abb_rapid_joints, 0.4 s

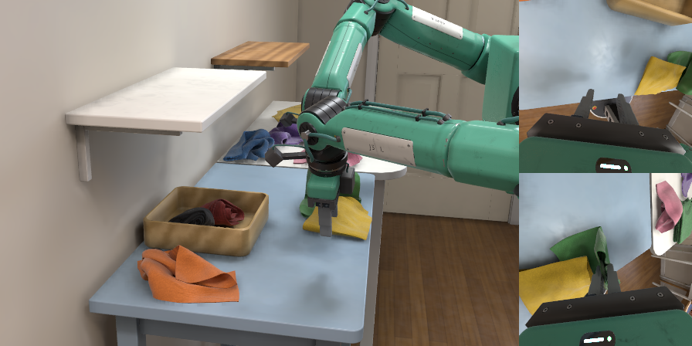R joints 114 -11 -120 85 -61 95 -93, 489 48 901, -6 -56 -82, -8 -82 57, 8. L joints 104 79 -105 118 109 -77 31, 463 359 904, -3 -34 -94, -9 -94 34, 44. Torso joints 537. Base. Camera 376 1408 1328, 19 -93 -31, -98 -21 1
T_ROB_R: MoveAbsJ [114.1,-10.8,-120.4,85.1,-61.2,94.9,-92.9], vmax, fine, tool0;
T_ROB_R: g_MoveTo 7.7;
T_ROB_L: MoveAbsJ [104.5,79.1,-105.3,117.6,108.8,-77.3,30.6], vmax, fine, tool0;
T_ROB_L: g_MoveTo 43.7;
Set_torso [537.3];
Set_base [0.0,0.0,0.0];

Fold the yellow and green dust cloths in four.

T_ROB_R: MoveAbsJ [110.3,-18.9,-124.1,75.7,-60.6,102.5,-94.8], vmax, fine, tool0;
T_ROB_R: g_MoveTo 5.1;
T_ROB_L: MoveAbsJ [104.5,79.1,-105.3,117.8,108.8,-77.3,30.8], vmax, fine, tool0;
